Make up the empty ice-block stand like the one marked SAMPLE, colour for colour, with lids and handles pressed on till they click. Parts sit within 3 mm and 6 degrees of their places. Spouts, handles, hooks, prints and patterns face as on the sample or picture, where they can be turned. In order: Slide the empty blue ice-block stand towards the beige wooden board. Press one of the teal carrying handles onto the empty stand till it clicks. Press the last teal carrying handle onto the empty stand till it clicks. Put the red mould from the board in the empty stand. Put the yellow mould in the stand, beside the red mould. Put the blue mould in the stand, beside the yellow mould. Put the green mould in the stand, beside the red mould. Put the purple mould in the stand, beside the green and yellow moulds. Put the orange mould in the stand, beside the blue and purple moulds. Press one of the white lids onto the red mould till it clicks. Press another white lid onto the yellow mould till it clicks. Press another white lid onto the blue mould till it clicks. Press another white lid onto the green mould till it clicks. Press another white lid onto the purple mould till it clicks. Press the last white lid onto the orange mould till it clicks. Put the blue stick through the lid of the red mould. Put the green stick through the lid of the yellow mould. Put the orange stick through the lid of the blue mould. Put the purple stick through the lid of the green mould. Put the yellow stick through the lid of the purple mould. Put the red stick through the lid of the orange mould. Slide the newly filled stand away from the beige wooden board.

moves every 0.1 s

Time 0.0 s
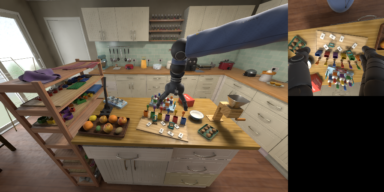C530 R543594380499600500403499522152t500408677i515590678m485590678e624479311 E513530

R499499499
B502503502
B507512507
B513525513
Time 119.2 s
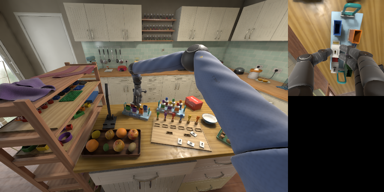C530 R484633446501600501464502407021t500476676i515520678m485519678e558518370 E495530

R499513498
R499509499t500508498
Ri500495499
Rt500509498i500494499m500494499
Rt500510497m500493498
Rt500511497i500493498
Rt500510497
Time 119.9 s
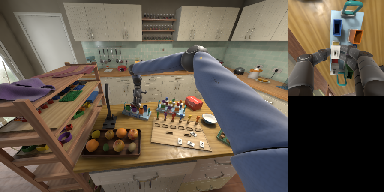C530 R484634446501600501464501407021t500476676i515520677m485519678e558519370 E495530

Rt500504499i500497499m500497499
Rt500499500i500501500m500501500
R499504499t500498500i500502500m500502500
R499503499t500497500i500503500m500503500
Rt500496500i500504500m500504500
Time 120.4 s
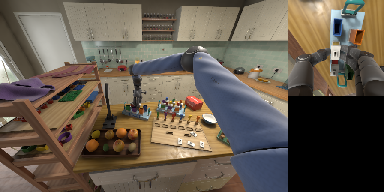C530 R484636445501600500464501407026t500473676i515522677m485522678e558519370 E495530

Rt500495500i500506500m500508500
Rt500498500m500506500
Rm500507501
Rm500507501
R499499498m500508501
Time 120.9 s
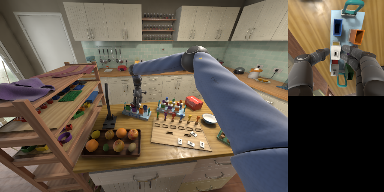C530 R484635445501600500464501407034t500470676i515527678m485525677e559519370 E495530

Rm500508501
Rm500508502
Rm500508502
Rm500508502
hold
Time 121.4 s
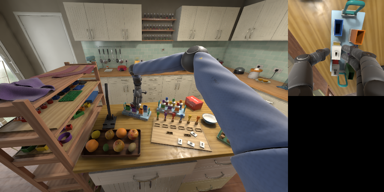C530 R484635445501600500464501407035t500470676i515527678m485529678e559519370 E495530

Rm500506501
hold
hold
Rm500504501
Rm500503500
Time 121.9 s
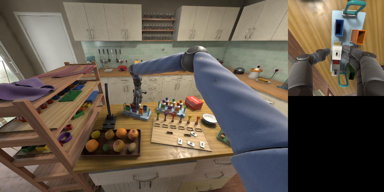C530 R484635445501600500464501407036t500470676i515527678m485531679e559519370 E495530

Rm500502500
R499498498t500492501i500508501m500509500
R499492498m500510500
R500485498m500511499
R501478497i500503500m500505500
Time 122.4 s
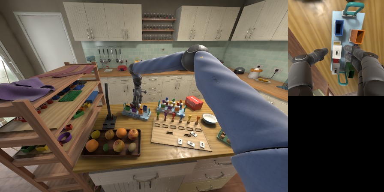C530 R484633445501600500464501407051t500463677i515534678m485539678e559518369 E495530

R506476492500497500500m500498500
R515482481500494500500m500495500
R525489470500490500500
R534492461500485500500e545483489
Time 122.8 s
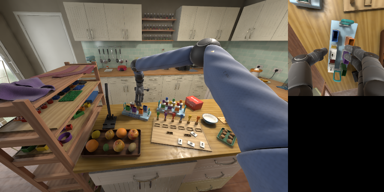C530 R491625438501600501472502404051t500463677i515535678m485537678e570511367 E495530

R538494456499481500500
R539495453499478500500
R540497453498475499500
R541498453498473499500e547488480
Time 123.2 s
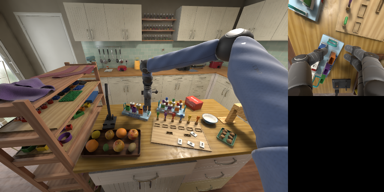C530 R507624420501600502503502400051t500463677i515535678m485536678e592504359 E495530

R540499453498472500500e546488478
R540499453499471500500
R541500453499471499500
R540501452498471499500
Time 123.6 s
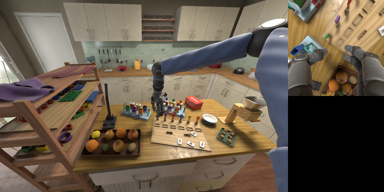C530 R524624400501600502544502410051t500463677i515535678m485536678e612499349 E495530

R539502453498471500500e543497473
R540504453498472500500e543499471
R540506454499474499500e543503471
R539510454499476499500e543508472
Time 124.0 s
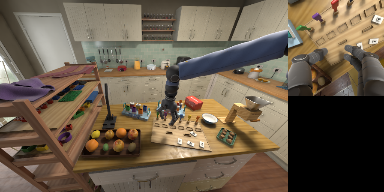C530 R542626381500600502576501435051t500463677i515535678m485536678e631497336 E495530

R538515455499479499500e542513473
R536520457499482500500e540518474
R532526462499486500500e538527479
R523530472499490499500e533538490
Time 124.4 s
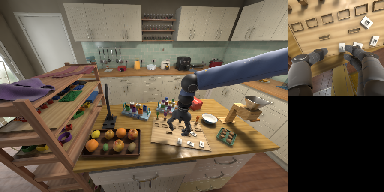C530 R557635364500600502591501458051t500463677i515535678m485536678e648504326 E495530

R514530482499494499500e521539499
R506523491e512529502
R501513496e507519502
R499505498
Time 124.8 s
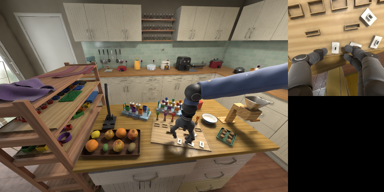C530 R561646359500600501593500463051t500463677i515535678m485536678e653517326 E495530

hold
hold
R499503500t500503500i500497500m500497500
R498508501501500499500t500506500i500495500m500495500
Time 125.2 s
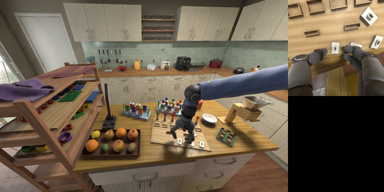C530 R561647359500600501593500463050t500463677i515535678m485536678e654518327 E495530

R498510500i500494500m500495500
R499510499t500506500i500495500m500495500
R500508499t500506500i500495500m500495500
R499505499t500506500i500495500m500495500e505514500
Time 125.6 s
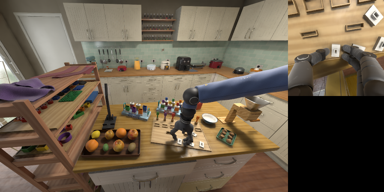C530 R561651359501600502593499463036t500470677i515529678m485530678e653520329 E495530

R499502499t500506500i500495500m500495500
Rt500506500i500495500m500495500
Rt500506500i500495500m500495500
Rt500506500i500495500m500495500
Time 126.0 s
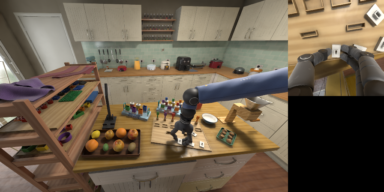C530 R561652360501600502593500463024t500477677i515523678m485524678e653522329 E495530

Rt500506500i500494500m500495500
Rt500503499i500498500m500499500
Rt500506497i500497498m500497498
R500499499i500496498
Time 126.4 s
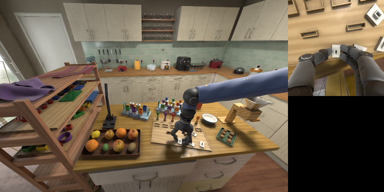C530 R561652360501600502593500463022t500478677i515522678m485523678e654522329 E495530

R499493499t500508498i500494498m500495499
R498485500500501500500t500507498m500495499
R494472504500502500500
R490462511500504500500
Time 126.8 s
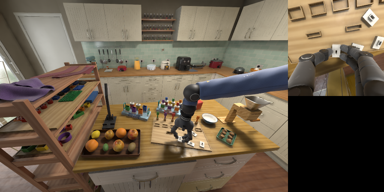C530 R560644361501600502592500461021t500479677i515522678m485523678e653519327 E495530

R480459523500509499500e484475507
R472462534499515499500e470474518
R465469543499520499500e464479525
R463477547500525500500e462487527
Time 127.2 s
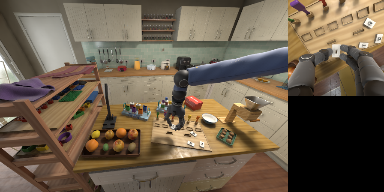C530 R548630376502600500580499440021t500479677i515522678m485523678e642509334 E495530

R463484547501528500500e461493528
R464488546501530500500e461497528
R464491544501531500500e462501527
R464494543501531500500e461505527
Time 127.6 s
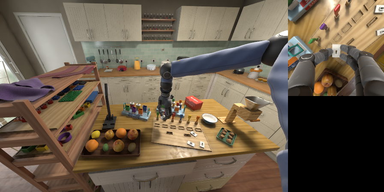C530 R533625396502600499546498411021t500479677i515522678m485523678e624506346 E495530

R464496544501531500500e461508526
R464497544501531500500e458505524
R464498545501531500500e452497521
R463498547501531500500e450499520
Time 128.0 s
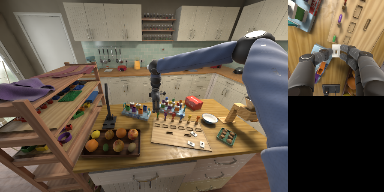C530 R518624415501600498502498400021t500479677i515521678m485523678e605507356 E495530

R462498548502529500500e450508521
R463500547502525500500e452516521
R467502541502520500500e456516518
R474503533502515500500
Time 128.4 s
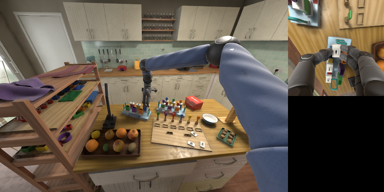C530 R504625434500600498467498405021t500479677i515521678m485523678e584510364 E495530

R483506521501508500500
R491507510501504500500
R497505503
hold
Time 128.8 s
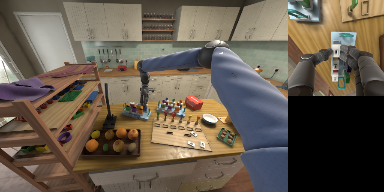C530 R500628439500600498462498408021t500479677i515521678m485523678e577514367 E495530

hold
hold
hold
R498501498501500500500
R498502497
